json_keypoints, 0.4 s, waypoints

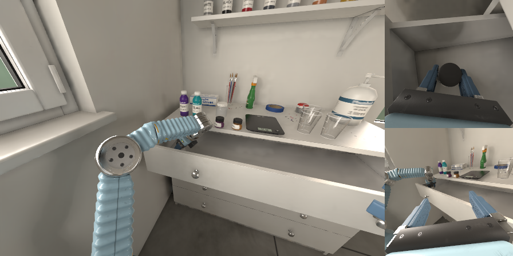R 341 -291 935, 69 72 -7, 72 -69 2, 94. L 578 268 769, 21 55 -81, 93 -36 0, 50. Camera 59 28 1181, 84 28 -46, 32 -95 0
{"right": {"points": [257.9, -377.3, 943.8, 299.8, -251.6, 933.9, 382.0, -330.5, 936.7]}, "left": {"points": [553.1, 202.3, 866.6, 610.7, 255.6, 769.3, 545.7, 280.7, 769.5]}}

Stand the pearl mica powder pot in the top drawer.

{"right": {"points": [257.2, -377.6, 943.7, 299.1, -251.9, 933.8, 381.3, -330.8, 936.8]}, "left": {"points": [549.2, 202.7, 822.6, 601.9, 258.3, 725.4, 545.7, 279.2, 725.4]}}
